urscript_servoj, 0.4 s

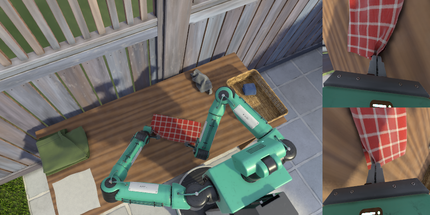R joints 95 -11 -128 120 64 -87 86, 370 9 823, 49 -28 -83, 64 -53 56, 2. L joints 84 61 -113 107 79 -29 -83, 582 264 823, 36 -45 -82, -64 52 -57, 2. Torso joints 635. Base. Camera 75 438 2326, 39 -19 -90, -43 -90 1
servoj([1.6657, -0.1937, -2.2361, 2.0927, 1.1234, -1.5216, 1.4986]) # right
rq_move(251) # right
servoj([1.4593, 1.0730, -1.9755, 1.8749, 1.3760, -0.5006, -1.4469]) # left
rq_move(251) # left
set_torso([0.635])
set_base([0.000, 0.000, 0.0000])

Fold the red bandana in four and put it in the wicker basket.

servoj([1.6647, -0.1929, -2.2391, 2.0941, 1.1209, -1.5216, 1.5006]) # right
rq_move(254) # right
servoj([1.4578, 1.0706, -1.9747, 1.8753, 1.3705, -0.4995, -1.4408]) # left
rq_move(254) # left
set_base([0.000, 0.000, -0.0001])
